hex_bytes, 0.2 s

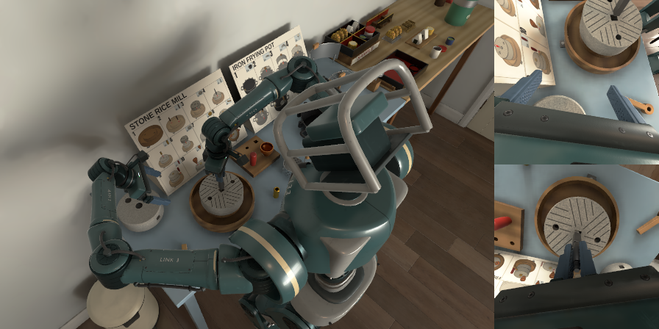R -76 857 599, 1 100 -1, -28 -1 -96, 11. L -271 898 581, 57 78 26, 40 1 -92, 110. Base. Camera 1032, 1 80 60, 100 -1 0

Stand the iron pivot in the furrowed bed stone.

7F580583A800800800FEE800800800800800800010800800800
